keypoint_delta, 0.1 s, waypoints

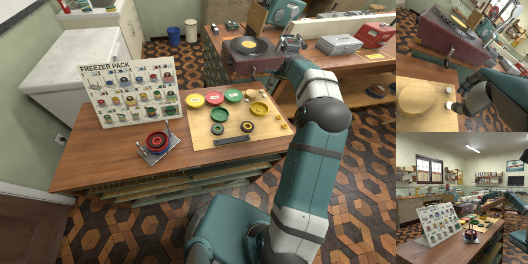R 406 520 662, -7 100 3, 39 0 92, 24, tips 15 27 125, 21 67 126, 4 66 125. Base. Head 30 56. Camera 1421, 0 83 56, 100 0 0

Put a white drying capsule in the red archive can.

R500547500498501496501501505t500500500i500500500m500500500 B500500500 E497500
